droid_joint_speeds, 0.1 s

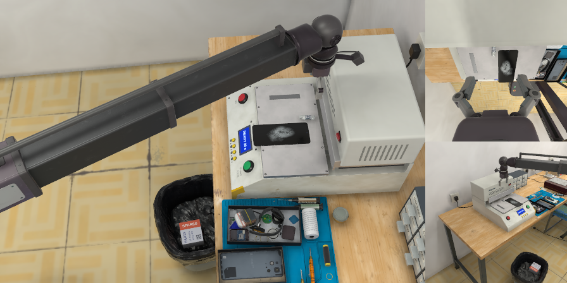R joints 63 284 284 0 -90 25, 523 -933 1032, 0 0 -100, -100 -3 0, 70. Torso joints 727. Camera -315 -688 2067, 55 2 -84, -3 -100 -5

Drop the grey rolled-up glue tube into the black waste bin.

[0.00, 0.000, 0.000, 0.00, 0.00, 0.00, 0.00, -0.100]
